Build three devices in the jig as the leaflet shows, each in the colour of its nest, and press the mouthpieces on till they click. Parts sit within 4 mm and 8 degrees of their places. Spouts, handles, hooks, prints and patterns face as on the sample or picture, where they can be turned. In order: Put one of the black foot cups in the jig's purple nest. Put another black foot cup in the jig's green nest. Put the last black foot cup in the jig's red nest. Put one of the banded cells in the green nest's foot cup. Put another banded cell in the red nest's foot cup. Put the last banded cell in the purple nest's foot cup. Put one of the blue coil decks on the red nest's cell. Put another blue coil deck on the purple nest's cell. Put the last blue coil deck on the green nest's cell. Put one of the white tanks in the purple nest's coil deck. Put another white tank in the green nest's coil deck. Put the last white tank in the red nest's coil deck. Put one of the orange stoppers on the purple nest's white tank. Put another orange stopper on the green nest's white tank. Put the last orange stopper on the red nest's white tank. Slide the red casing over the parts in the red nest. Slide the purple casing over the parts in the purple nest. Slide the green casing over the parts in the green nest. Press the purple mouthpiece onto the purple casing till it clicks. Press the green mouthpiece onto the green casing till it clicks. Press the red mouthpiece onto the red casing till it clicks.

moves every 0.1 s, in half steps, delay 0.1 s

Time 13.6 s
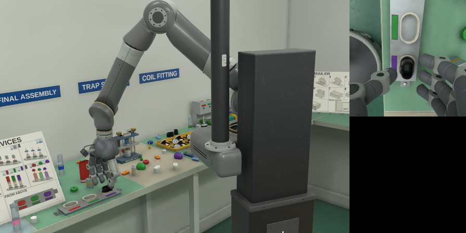C513 R428636585495600504429494570037t500469676i530529678m500530678r470529678e489488564

R545430548500474500500
R550444554500474498500
R541474546500478498500
R529502535500484498500
R515510517500490498500
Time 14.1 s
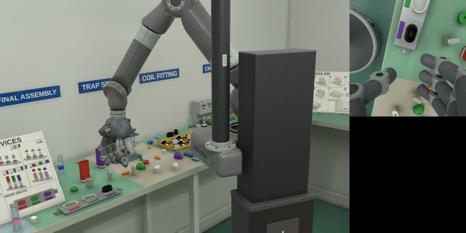C513 R439625597495600503415494553038t500468676i530529678m500530679r470529678e502480572

R505504505
R502500500500500500500
hold
R500500500 B499500499
B491500489
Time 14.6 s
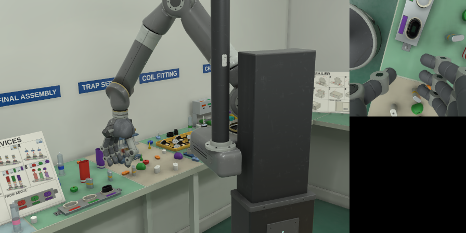C513 R440625598495600503414494551038t500468676i530529678m500530679r470529678e502480572

B478501472
R502498498 B468501458
B467501457
B475501468
B490500484
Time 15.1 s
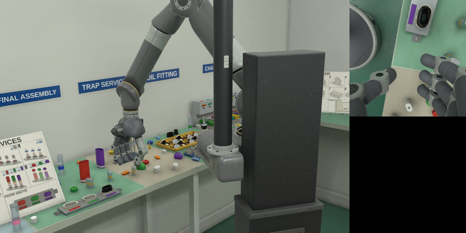C513 R451625599495600504421494561038t500468676i530529678m500530679r470529678e509480567

R500500502 B507500490
B521500480
B533499464
R502502506 B544498450
B553497441
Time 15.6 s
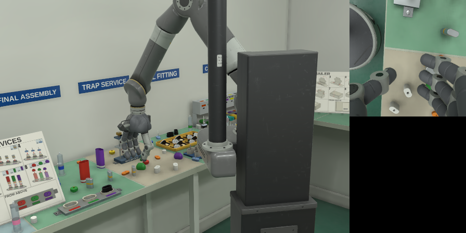C513 R458625623496600505429494570038t500468676i530529678m500530679r470529678e512480584

B558497435
B561496431
R502498500 B562496430
B559496434
B553497441
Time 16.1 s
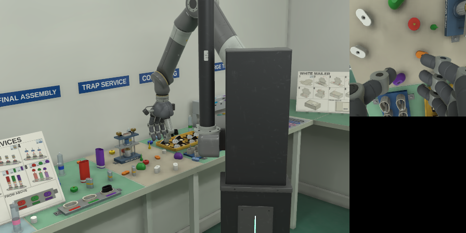C513 R481625675497600505447494585038t500468676i530529678m500530679r470529678e523480620

B545498450
B535498461
B523499474
R498498496 B510499490
R495498493
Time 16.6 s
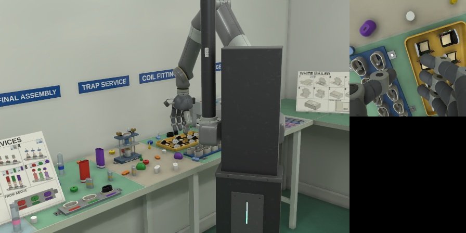C513 R503625706497600505461494592038t500468676i530529678m500530679r470529678e538480649

hold
hold
hold
hold
hold
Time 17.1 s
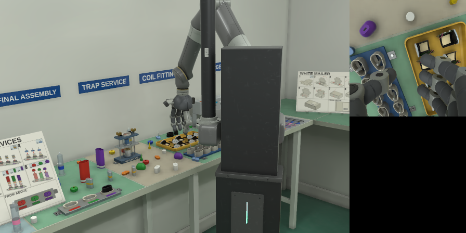C513 R502625705498600506461494592038t500468676i530529678m500530679r470529678e538480648

R494502522500496500500 B500500500
R488506547500492500500
R481510572497490499500
R475512587497488499500
R472512595497486499500
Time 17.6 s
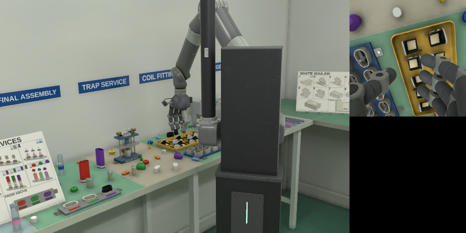C513 R498627719498600504454496589038t500468676i530529678m500530679r470529678e535487658

R473514597497484499500
R474514599500484500500
R472516600500484500500
R472516600500484500500
R472520600500486500500
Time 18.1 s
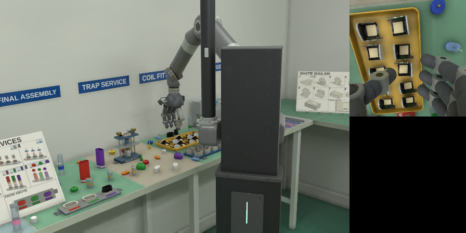C513 R491631744499600501442499581038t500468676i530529678m500530679r470529678e532502671

R473522593500486500500
R475524583500486500500
R481528565502488499500
R487534545502492499500
R493524523
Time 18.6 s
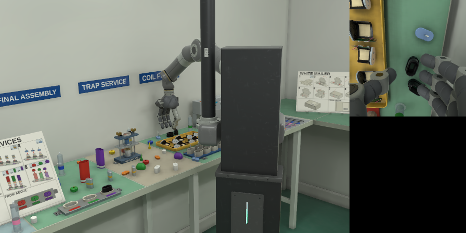C513 R485639766501600499432501573038t500468676i530529678m500530679r470529678e528532686

R497510508
hold
hold
hold
hold
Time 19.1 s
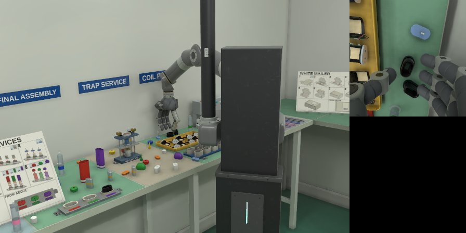C513 R485640767500600500432500573038t500468676i530530678m500530679r470529678e528533687

hold
R501496502
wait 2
R500500500
hold
R500506500500498500500
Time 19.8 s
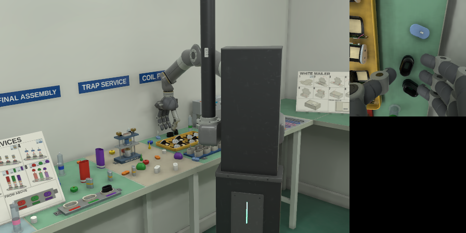C513 R484640768500600500432500573038t500468676i530530678m500530679r470529678e528533687

R502522499500496500500
R502536499
R502538499500498500500
R499526498
R500512500
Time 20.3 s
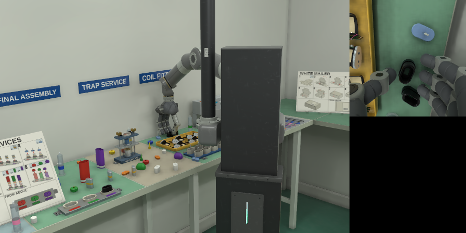C513 R485647767500600500430500571038t500468676i530530678m500530679r470529678e527538688

hold
hold
hold
Rt500507500i500493500m500492500r500493500
Rt500502500i500499500m500498500r500499500
Rt500505499i500498500m500497499r500498500
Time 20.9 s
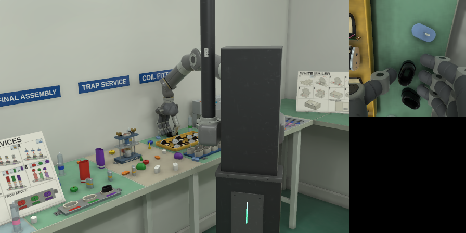C513 R485648767500600500430500571031t500471676i530526678m500526679r470526678e527538688

Rt500505500i500495500m500494500r500495500
Rt500505500i500495500m500494500r500495500
Rt500505500i500495500r500495500
Rt500501500i500499500m500499500r500499500
Rt500504499i500498499m500497499r500498499
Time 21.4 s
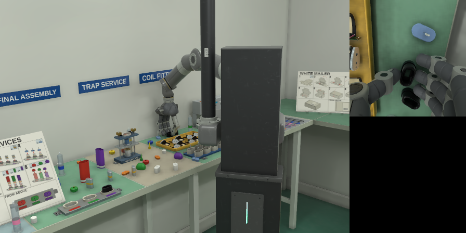C513 R485648767500600500430500571022t500476676i530522678m500521678r470522678e527538688

Rt500506498i500497499m500496499r500497499
hold
R498490496m500496499
R497464493500504500500i500498500m500495499r500498500
R490438482500508500500m500494498
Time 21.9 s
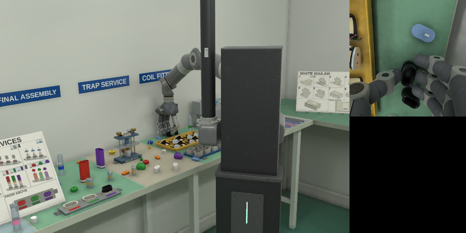C513 R484646767500600500430500572019t500479675i530519677m500521679r470519677e527537688

R478422464500512500500
R467418449498516501500
R461418441498518501500
R457422438499520498500
R456424434499520498500
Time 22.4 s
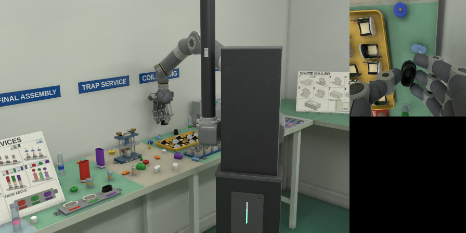C513 R477625755499600500441499581019t500479675i530518677m500521678r470518677e525519679

R455424432497518499500
R458424433498518501500
R458428433500518500500
R455430432499518498500
R457442436499518498500
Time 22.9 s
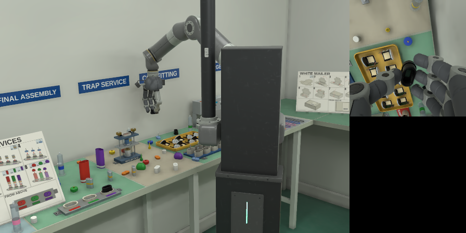C513 R463603735500600501458499591019t500479675i530518677m500521678r470518677e521500662

R464464448498514501500
R474484461498508501500
R487496481
hold
hold
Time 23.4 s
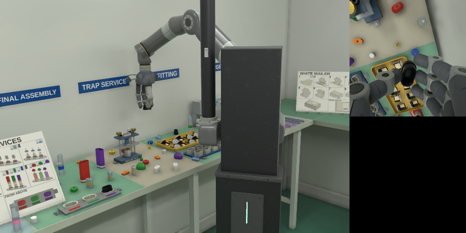C513 R457598726500600500465500594019t500479675i530518677m500521678r470518677e520496657

hold
hold
R502500499500502500500
R502500499
hold
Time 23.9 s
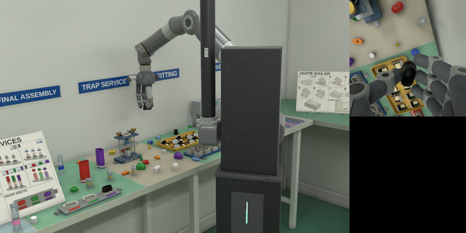C513 R457598727500600500465500594019t500479675i530518677m500521678r470518677e520496657

hold
B500500502
B501500509
B503500520
R499500498 B505500532
R498500496 B506500542
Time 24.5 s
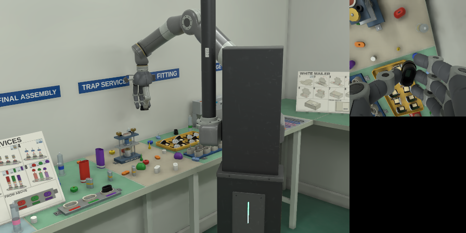C513 R452598723500600500462500592019t500479675i530518677m500521678r470518677e518496656

B508500552
R497500499 B509500561
R498500501 B510501567
R500500498 B510501572
R500500498500498500500 B511501575
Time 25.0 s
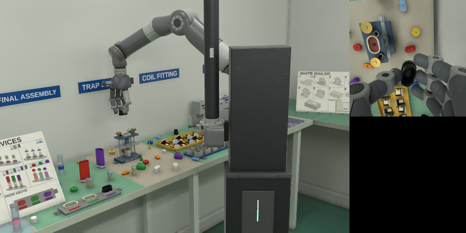C513 R423598695500600500440500580019t500479675i530518677m500521678r470518677e503496646

B511501578
R500500500 B511501578
B511501575
R502498498 B511501571
B510501566
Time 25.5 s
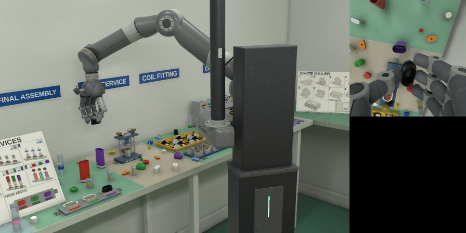C513 R402598659500600500421500561019t500479675i530518677m500521678r470518677e493497634

B509501559
B507500550
R501500502 B506500540
B504500530
R501498504 B503500519
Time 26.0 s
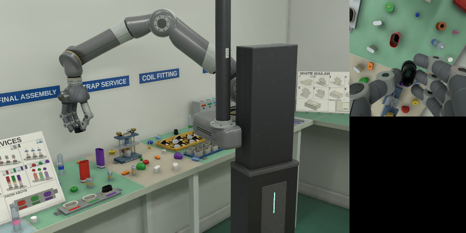C513 R392598628500600500410500544019t500479675i530518677m500521678r470518677e485496621

B501500508
R500500504
R501500503
hold
Rt500503500m500493498
R500500500500502500500
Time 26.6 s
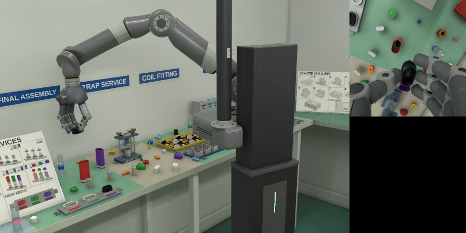C513 R392598627500600500409500542019t500479675i530518677m500521678r470518677e485496620

hold
hold
R507508488
R513518471500502500500
R520530452501504503500t500504499i500499500r500499500
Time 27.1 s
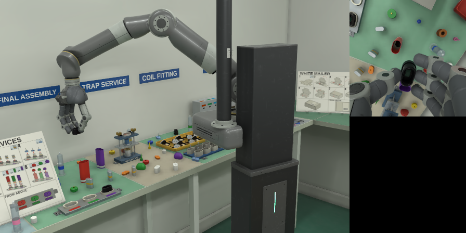C513 R392599625500600500410500543019t500478676i530518677m500521678r470518677e485496619

R526538437501506503500
R529544428501506503500
R531550422501508503500t500503499m500495498
R534552421502508501500i500501500r500501500
R534550421502506501500t500502499m500496499
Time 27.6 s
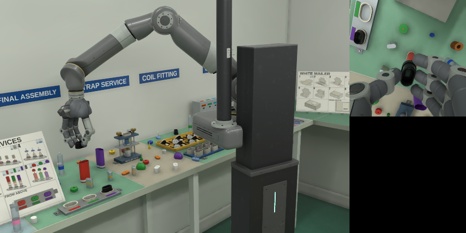C513 R400611606498600501413498549019t500478676i530517677m500521678r470517677e487494609

R533552423501506503500
R533554423501508503500m500495499
R533554423501508503500t500504499i500499500m500494498r500499500
R531554424501506503500t500505499
R529556428501506503500t500505498m500494498
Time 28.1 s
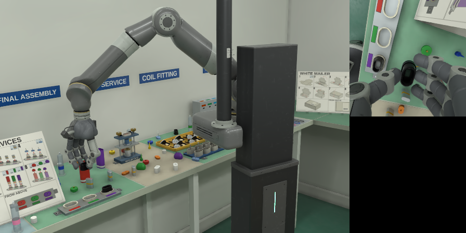C513 R409626585496600503416495555019t500478676i530518677m500521678r470518677e488497597

R528558436501506503500
R520552452501506503500t500504499
R513544471t500503499m500495498
R507524488
R501508496t500503499
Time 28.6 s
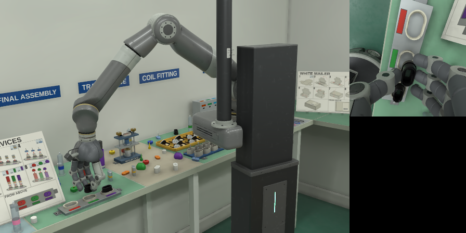C513 R414640572495600505419493558019t500479676i530517677m500521678r470517677e486503588

Ri500501500r500501500
hold
Rm500494498
R496500499497502497500i500499500r500499500
R493502495494502493500t500505499
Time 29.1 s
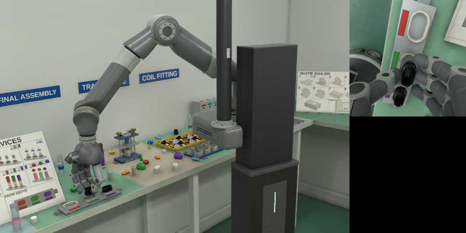C513 R414640571495600504419494558019t500479676i530518677m500521678r470518677e486503588

R494508498m500493499
R500512500
R501514498t500503499m500494499
R500512500t500502499i500501500r500501500
R499512502t500501499m500495498
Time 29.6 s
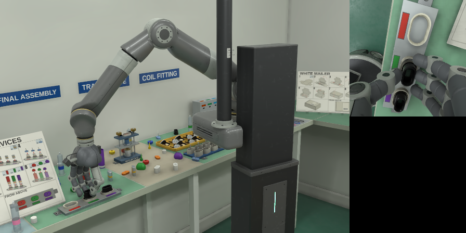C513 R413643571498600502419497559019t500479676i530517677m500521679r470517677e483506590

R502512501
R503510499t500501500i500501501r500501501
R500506500t500502500
Rt500505499i500499500m500495499r500499500
hold
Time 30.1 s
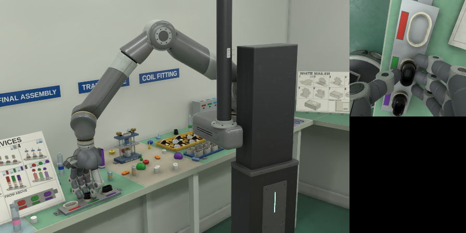C513 R413645571497600502419497559019t500477676i530518678m500520678r470518678e482507590

Rt500504498i500500499m500496499r500500499
Rt500503499m500497500
Rt500502499i500501500r500501500
Rt500501500m500499500
Rt500499500m500501500
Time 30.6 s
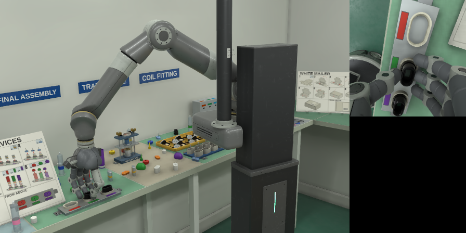C513 R413645571497600502419497559019t500478676i530518677m500520678r470518677e482507590

Rt500498500i500502500m500502500r500502500
Rt500497500i500503500m500504500r500503500
Rt500496500i500505500m500506500r500505500
Rt500492500i500509501m500511501r500509501
Rt500494499m500512501
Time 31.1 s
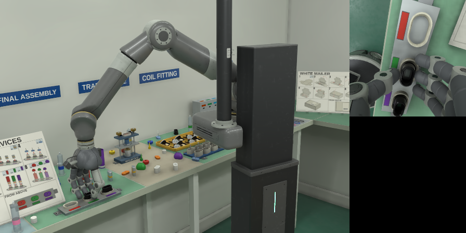C513 R413645571498600502419497559026t500474676i530522677m500523677r470521677e482507590

Rt500496499m500504500
Rt500499500
Ri500501500m500497500r500501500
hold
R502496501
R502476501
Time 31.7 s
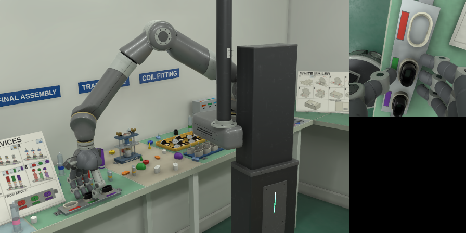C513 R413645571498600502419497559036t500469676i530528678m500528678r470528678e482507590

R504454506
R520452531501498498500
R541462562501494498500
R554476582503492499500
R559484586503492499500
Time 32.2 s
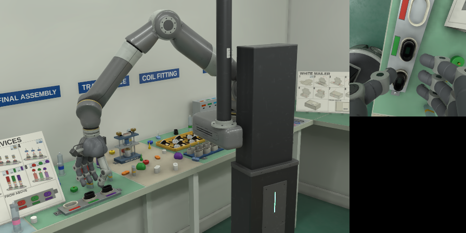C513 R421635583498600503417497556036t500469676i530528678m500528678r470528678e489495597

R561492587503492499500
R560494591503492499500
R560496591503492499500
R559498588503492499500
R559500588503492499500
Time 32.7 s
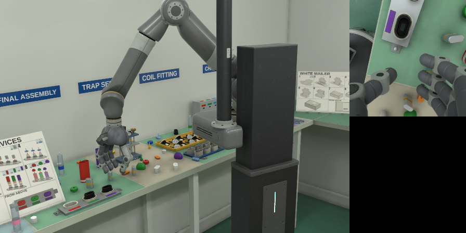C513 R436634605498600504413496550036t500469676i530528678m500528678r470528678e496486607

R561498589503492499500
R562498592503492499500
R558500590503492499500
R556500589503492499500
R555500591503492499500
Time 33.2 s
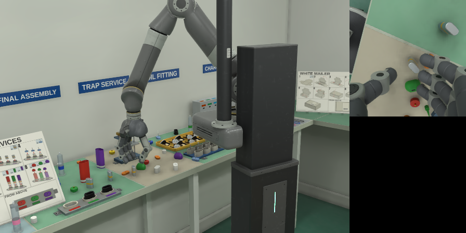C513 R452634629497600506410495543036t500469676i530528678m500528678r470528678e503480619

R555498593503492499500
R552500594503492499500
R549500597503492499500
R547500597503492499500
R543500597503492499500
